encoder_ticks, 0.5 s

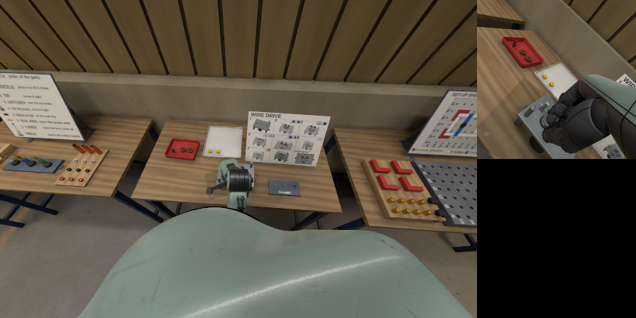R joints 31 -8 143 11 -98 -13, 421 -136 211, 1 0 -100, 98 -21 1, 5, tips 19 44 149, 31 68 150, 8 69 150, -14 52 68. Torso joints 721. Base. Head -26 56. Camera 93 -32 889, 50 -25 -83, -44 -90 0
2400,1955,3672,2178,930,1894,5,19,44,149,31,68,150,8,69,150,-14,52,68,721,0,0,2048,1750,2686

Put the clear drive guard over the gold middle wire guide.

2378,2057,3519,2043,987,2057,0,21,60,143,30,60,147,8,61,147,-14,52,68,721,0,0,2048,1752,2686
